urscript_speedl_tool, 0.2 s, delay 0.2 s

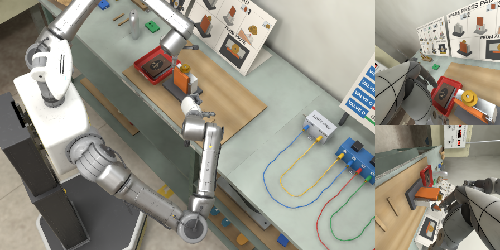R 81 1485 993, 57 61 55, -66 -6 75, 70, tips 9 -8 134, 17 109 135, 7 47 80, -11 44 71. L -34 1432 1196, 1 100 0, 19 0 -98, 45, tips 12 -9 134, 16 -93 136, 7 -47 79, -11 -43 71. Base. Camera 1677, 2 85 52, 100 -2 0

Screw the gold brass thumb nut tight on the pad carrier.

speedl(in_tool([0.000, 0.000, 0.000, 0.00, 0.00, 0.00]), a=5) # right
rq_move(84) # right
set_thumb([0.000, 0.000, 0.000]) # right
set_index([0.000, 0.000, 0.000]) # right
set_middle([0.000, 0.000, 0.000]) # right
set_ring([0.000, 0.000, 0.000]) # right
speedl(in_tool([-0.004, 0.000, -0.005, 0.00, 0.00, 0.00]), a=5) # left
rq_move(84) # left
set_thumb([-0.005, 0.036, -0.002]) # left
set_index([0.000, -0.035, -0.005]) # left
set_middle([0.000, 0.000, 0.000]) # left
set_ring([0.000, 0.000, 0.000]) # left
set_base([0.000, 0.000, 0.00])
